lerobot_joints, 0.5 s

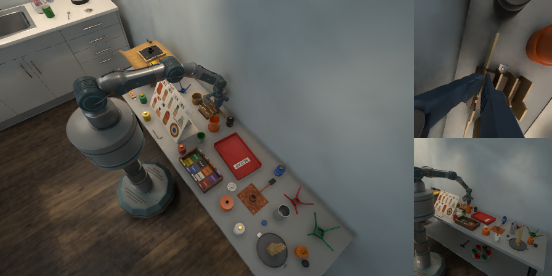R joints 28 87 45 0 47 -98, 667 -336 874, 1 -1 -100, -94 33 -1, 3. Torso joints 438. Base. Camera -246 -814 2090, 45 28 -85, 55 -84 2
{"j1.pos": 27.7, "j2.pos": 87.0, "j3.pos": 44.8, "j4.pos": -0.5, "j5.pos": 47.4, "j6.pos": -98.0, "grip.pos": 3, "t1.pos": 438.3, "forward.pos": 0.0, "left.pos": 0.0, "turn_left.pos": 0.0}

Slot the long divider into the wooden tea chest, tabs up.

{"j1.pos": 27.6, "j2.pos": 86.3, "j3.pos": 46.2, "j4.pos": -0.5, "j5.pos": 46.8, "j6.pos": -97.9, "grip.pos": 0, "t1.pos": 438.3, "forward.pos": 0.0, "left.pos": 0.0, "turn_left.pos": 0.0}
